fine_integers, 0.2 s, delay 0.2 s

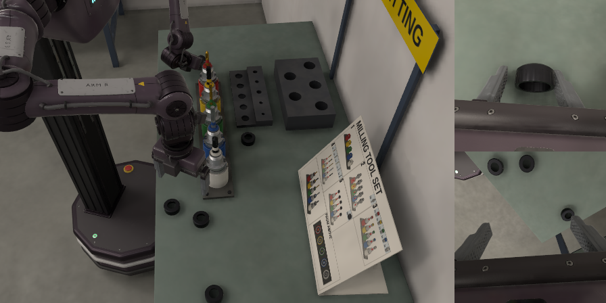R 453 -358 311, -1 0 -100, 98 -20 -1, 110. L 250 417 24, 26 74 -62, 94 -33 0, 61. Base. Camera 718 -923 1174, -16 61 -78, 97 25 -1
45342,-35836,31104,-24311,-19822,125,11000,24982,41665,2356,-19944,-14120,-9732,6139,0,0,0

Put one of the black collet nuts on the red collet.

45338,-35817,31120,-24301,-19813,113,11000,25345,41482,2498,-20389,-14426,-9193,6839,-3,9,3
